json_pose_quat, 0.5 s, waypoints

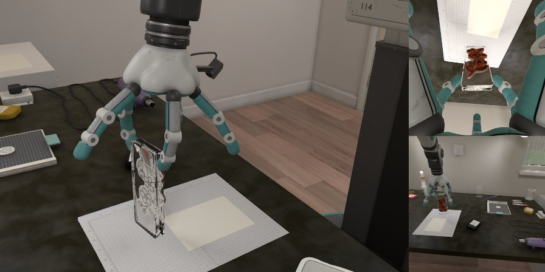R 730 31 154, 19 4 -98, 70 69 17, 158, tips 0 -118 127, 109 -36 131, 22 29 149, -67 92 131, -34 -12 148. Camera 958 495 428, -50 -74 -44, -83 56 0
{"arm": {"position": [0.730, 0.031, 0.154], "rotation": [0.082, 0.387, 0.916, 0.056], "gripper": 0.158, "thumb": [0.000, -0.118, 0.127], "index": [0.109, -0.036, 0.131], "middle": [0.022, 0.029, 0.149], "ring": [-0.067, 0.092, 0.131], "little": [-0.034, -0.012, 0.148]}}

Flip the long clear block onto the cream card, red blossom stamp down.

{"arm": {"position": [0.722, 0.043, 0.153], "rotation": [0.116, 0.485, 0.864, 0.063], "index": [0.111, -0.036, 0.129], "middle": [0.018, 0.026, 0.148], "ring": [-0.068, 0.094, 0.130], "little": [-0.030, -0.009, 0.147]}}
